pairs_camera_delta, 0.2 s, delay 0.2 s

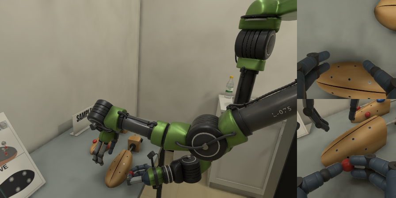R -73 294 722, -82 18 54, 54 -7 84, 10, tips 0 -14 129, 12 13 130, -12 14 130. L -179 235 767, -22 91 35, 39 -25 89, 59, tips 0 38 146, 12 -38 147, -12 -37 146. Base. Camera 543, 5 -95 -32

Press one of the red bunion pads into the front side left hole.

R: position x=-4 y=+2 z=+4 rotation rx=-5.0 ry=-1.0 rz=+0.7 grip=-10 thumb thumb_x=+0 thumb_y=+7 thumb_z=-3 index index_x=+0 index_y=-7 index_z=-4 middle middle_x=+0 middle_y=-8 middle_z=-5 | L: position x=+7 y=+31 z=+5 rotation rx=+0.0 ry=-1.3 rz=-0.5 grip=-1 thumb thumb_x=+0 thumb_y=+0 thumb_z=+0 index index_x=+0 index_y=+0 index_z=+0 middle middle_x=+0 middle_y=+0 middle_z=+0 | base forward=+0 left=+0 turn_left=+0.0
